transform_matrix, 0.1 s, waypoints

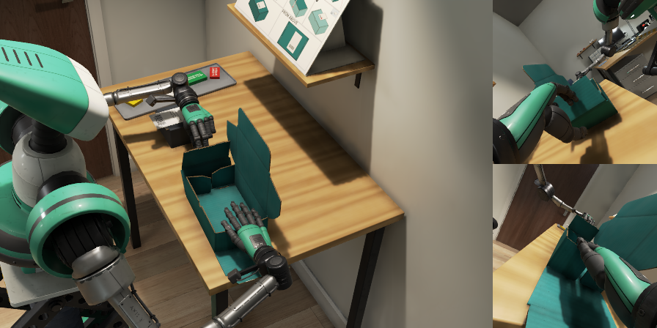R 444 -110 10, -4 56 -83, 12 82 56, 27, tips 50 105 74, 26 141 101, 4 154 102, -17 145 97, -40 123 85. L 470 190 102, -3 -61 -79, 5 79 -61, 55, tips 15 -12 124, 24 -82 125, 6 -82 126, -10 -40 66, -21 -39 60. Base. Camera -45 -1075 1255, 35 66 -66, 89 -45 2
right matrix: -0.992 0.116 -0.040 0.444 0.074 0.823 0.563 -0.110 0.099 0.556 -0.826 0.010; gripper: 0.027; thumb: 0.050 0.105 0.074; index: 0.026 0.141 0.101; middle: 0.004 0.154 0.102; ring: -0.017 0.145 0.097; little: -0.040 0.123 0.085
left matrix: -0.998 0.054 -0.034 0.470 0.063 0.787 -0.614 0.190 -0.006 -0.615 -0.789 0.102; gripper: 0.055; thumb: 0.015 -0.012 0.124; index: 0.024 -0.082 0.125; middle: 0.006 -0.082 0.126; ring: -0.010 -0.040 0.066; little: -0.021 -0.039 0.060
base: 0.000 0.000 0.000

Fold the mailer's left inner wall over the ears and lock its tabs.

right matrix: -0.991 0.122 -0.052 0.443 0.073 0.829 0.555 -0.110 0.111 0.546 -0.831 0.001; gripper: 0.028; thumb: 0.050 0.104 0.077; index: 0.027 0.143 0.097; middle: 0.005 0.153 0.102; little: -0.040 0.120 0.088
left matrix: -0.998 0.054 -0.044 0.471 0.070 0.792 -0.606 0.184 0.002 -0.608 -0.794 0.103; index: 0.023 -0.082 0.125; middle: 0.006 -0.082 0.125; ring: -0.010 -0.041 0.065; little: -0.022 -0.040 0.058
